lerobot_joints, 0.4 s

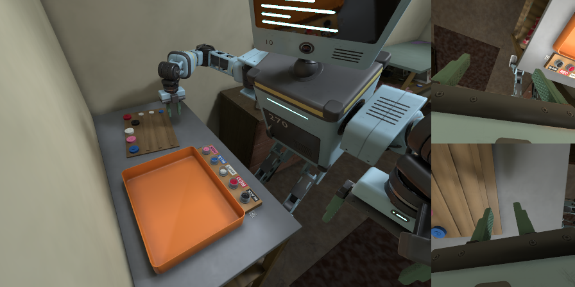R joints 107 91 -73 121 -88 93 -51, 375 -458 102, 0 0 -100, -99 16 0, 36. L joints 0 125 48 100 -59 96 -146, 460 363 299, 0 1 -100, 0 -100 -1, 110. Torso joints 360. Base. Camera 748 319 628, -48 -59 -65, -78 62 3
{"right_j1.pos": 106.9, "right_j2.pos": 91.3, "right_j3.pos": -73.1, "right_j4.pos": 121.3, "right_j5.pos": -88.2, "right_j6.pos": 92.8, "right_j7.pos": -50.8, "right_grip.pos": 33, "left_j1.pos": 0.0, "left_j2.pos": 124.8, "left_j3.pos": 48.3, "left_j4.pos": 100.1, "left_j5.pos": -58.9, "left_j6.pos": 96.0, "left_j7.pos": -145.5, "left_grip.pos": 100, "t1.pos": 360.0, "forward.pos": 0.0, "left.pos": 0.0, "turn_left.pos": 0.0}

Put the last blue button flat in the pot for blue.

{"right_j1.pos": 110.6, "right_j2.pos": 96.9, "right_j3.pos": -78.5, "right_j4.pos": 107.3, "right_j5.pos": -88.8, "right_j6.pos": 91.4, "right_j7.pos": -70.3, "right_grip.pos": 33, "left_j1.pos": 0.1, "left_j2.pos": 124.9, "left_j3.pos": 48.4, "left_j4.pos": 99.9, "left_j5.pos": -58.8, "left_j6.pos": 96.2, "left_j7.pos": -145.5, "left_grip.pos": 100, "t1.pos": 358.4, "forward.pos": -0.2, "left.pos": 0.1, "turn_left.pos": 0.0}
